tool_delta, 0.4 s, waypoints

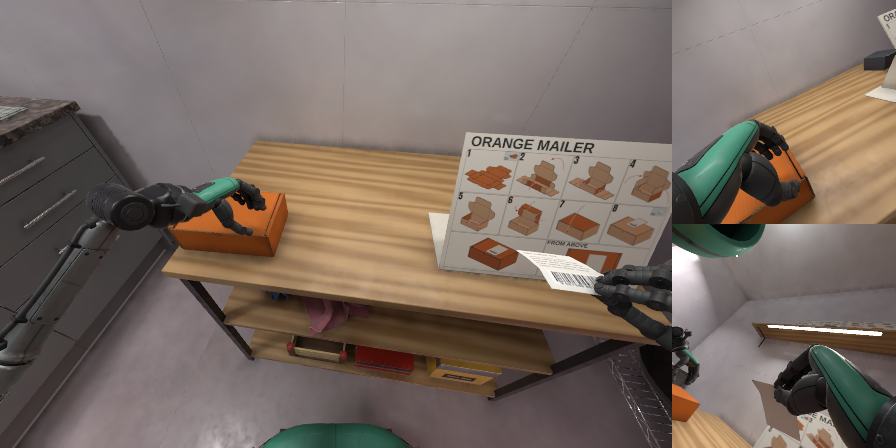R 331 278 150, -66 24 71, -17 -97 18, 0, tips 15 39 124, 21 50 125, 4 50 125, -13 48 122, -27 49 109. L -171 374 369, 38 91 15, -25 26 -93, 45, tips 15 -16 124, 21 -76 125, 4 -77 125, -13 -77 122, -27 -79 109. Base. Head 0 39. Camera 1286, 0 73 68, 100 0 0

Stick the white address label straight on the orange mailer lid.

R499500500500500500501t501512496i499491496m500497499r500499499l500500500 L500500500500500500501t500500500r500500500l500500500 B515606473 E500500
